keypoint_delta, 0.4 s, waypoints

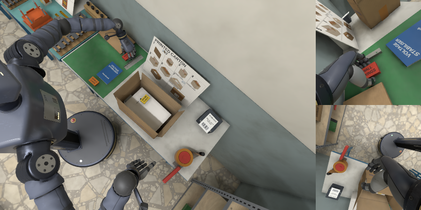R 64 797 -48, 69 57 43, -49 82 -30, 42, tips 15 18 124, 21 75 125, 4 75 125, -12 76 122, -28 78 109. L -85 1098 682, -4 100 -6, -71 2 71, 42, tips 15 -18 124, 21 -75 125, 4 -75 125, -12 -75 122, -27 -78 109. Base. Camera 1969, 12 95 28, 99 -13 0

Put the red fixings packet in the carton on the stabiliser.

R500500500t500500500m500499500r500500500l500500500 L500503500513499487486500514t500492499i500506499m500504499r500506499l500510500 B500500500
